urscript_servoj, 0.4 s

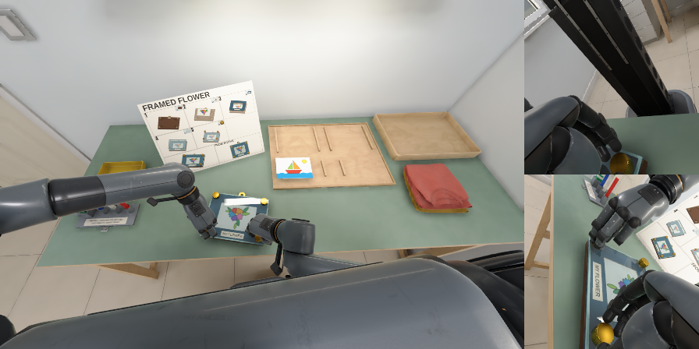R joints -5 46 -65 127 -6 -50 32, 302 -33 806, 1 0 -100, 70 71 1, 19, tips 17 30 122, 26 70 125, 6 61 122, -14 43 56. L joints 54 58 -86 109 105 -64 -98, 357 146 808, 0 1 -100, 85 53 0, 22, tips 16 -26 123, 25 -65 125, 6 -63 124, -14 -43 56. Torso joints 729. Base. Head -9 57. Camera 119 -11 1470, 54 -8 -84, -16 -99 0
servoj([-0.0787, 0.7992, -1.1393, 2.2159, -0.1068, -0.8656, 0.5621]) # right
rq_move(204) # right
set_thumb([0.017, 0.030, 0.122]) # right
set_index([0.026, 0.070, 0.125]) # right
set_middle([0.006, 0.061, 0.122]) # right
set_ring([-0.014, 0.043, 0.056]) # right
servoj([0.9393, 1.0158, -1.4996, 1.9048, 1.8325, -1.1226, -1.7087]) # left
rq_move(197) # left
set_thumb([0.016, -0.026, 0.123]) # left
set_index([0.025, -0.065, 0.125]) # left
set_middle([0.006, -0.063, 0.124]) # left
set_ring([-0.014, -0.043, 0.056]) # left
set_torso([0.729])
set_base([0.000, 0.000, 0.0000])
set_head([-0.1561, 0.9960])

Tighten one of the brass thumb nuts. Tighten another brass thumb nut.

servoj([0.5398, 1.0239, -1.4652, 2.2325, 0.7463, -0.6186, -0.1752]) # right
rq_move(173) # right
set_thumb([0.017, 0.024, 0.123]) # right
set_middle([0.006, 0.071, 0.125]) # right
set_ring([-0.013, 0.040, 0.065]) # right
servoj([0.8243, 1.2432, -1.5132, 2.1009, 1.6714, -0.6063, -1.0654]) # left
rq_move(173) # left
set_thumb([0.017, -0.023, 0.123]) # left
set_index([0.026, -0.071, 0.125]) # left
set_middle([0.006, -0.070, 0.124]) # left
set_ring([-0.013, -0.041, 0.064]) # left
set_torso([0.728])
